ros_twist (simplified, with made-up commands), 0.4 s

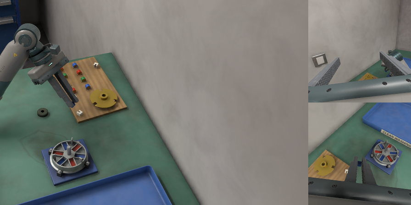R 556 -441 147, 27 -55 -79, -95 -28 -13, 13. L 559 -11 463, 55 -83 -7, -83 -55 6, 128. Camera 18 -1344 1222, 51 49 -71, 77 -63 12

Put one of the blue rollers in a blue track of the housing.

right_twist: {linear: {x: -0.101, y: -0.118, z: 0.006}, angular: {x: -0.02, y: -0.08, z: -0.71}}
right_gripper: {position: 0.009}
left_twist: {linear: {x: 0.000, y: 0.000, z: 0.000}, angular: {x: 0.00, y: 0.00, z: 0.00}}
left_gripper: {position: 0.128}
